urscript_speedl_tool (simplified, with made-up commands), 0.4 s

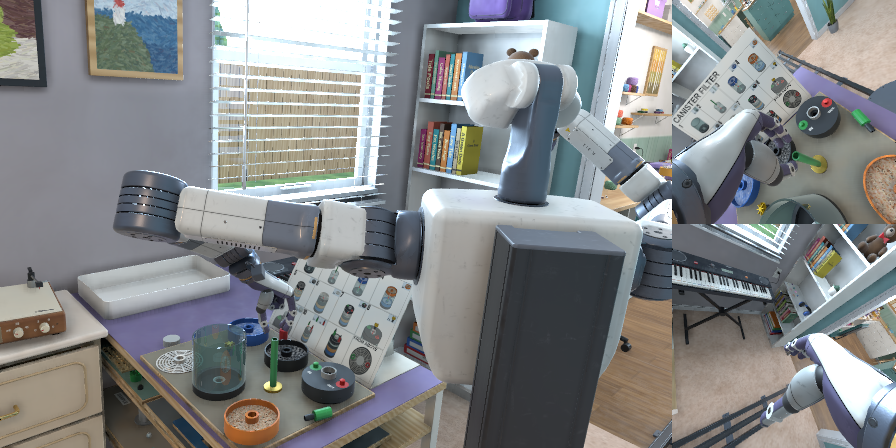R 495 220 1346, 0 100 0, 4 0 100, 96, tips 15 -12 123, 21 106 124, 4 106 125, -13 107 122, -28 104 102. L -101 539 1102, 0 100 0, -85 0 -53, 29, tips 15 -25 124, 24 -69 126, 6 -69 125, -10 -41 66, -21 -39 60. Camera 710, 2 26 97, 100 -7 0

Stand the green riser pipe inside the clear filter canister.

right: speedl(in_tool([0.000, 0.000, 0.000, 0.00, 0.00, 0.00]), a=5)
right: rq_move(0)
right: set_thumb([0.000, 0.000, 0.000])
right: set_index([0.000, 0.000, 0.000])
right: set_middle([0.000, 0.000, 0.000])
right: set_ring([0.000, 0.000, 0.000])
right: set_little([0.000, 0.000, 0.000])
left: speedl(in_tool([0.004, 0.001, 0.079, 0.00, 0.00, 0.00]), a=5)
left: rq_move(212)
left: set_thumb([0.000, -0.018, 0.000])
left: set_index([0.001, 0.020, 0.001])
left: set_middle([0.000, 0.018, 0.000])
left: set_ring([0.000, 0.000, 0.000])
left: set_little([0.000, 0.000, 0.000])
